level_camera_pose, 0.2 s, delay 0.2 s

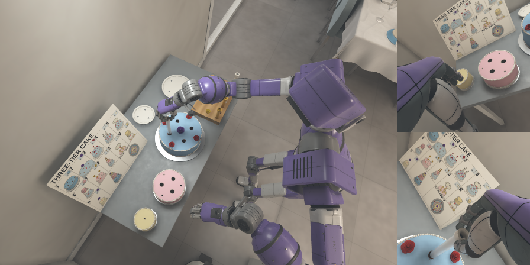R -67 926 512, 0 100 0, -100 0 -5, 15, tips 15 30 124, 24 60 126, 6 60 126, -10 43 55. L 116 919 103, 0 100 0, 98 0 -21, 96, tips 15 12 123, 21 -106 124, 4 -106 125, -13 -107 122. Base. Camera 1901, 8 90 43, 100 -8 0
R483732378500600500400500495015t500500500i500500500m500500500r500500500 L529730276500600500598500479096t500500500i500500500m500500500r500500500 B500500500

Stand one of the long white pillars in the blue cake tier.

R483735378500600500400500495000t501520493i498489497m500490496
